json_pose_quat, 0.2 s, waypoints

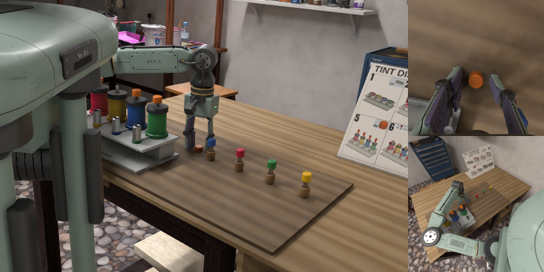R 588 -303 31, 0 0 -100, -33 -94 0, 44. Base. Camera -534 -393 498, 93 6 -36, 9 -99 6
{"arm": {"position": [0.588, -0.303, 0.031], "rotation": [0.001, -0.985, 0.170, 0.001], "gripper": 0.044}, "base": [0.000, 0.000, 0.000]}

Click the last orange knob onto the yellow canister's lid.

{"arm": {"position": [0.588, -0.303, 0.029]}}
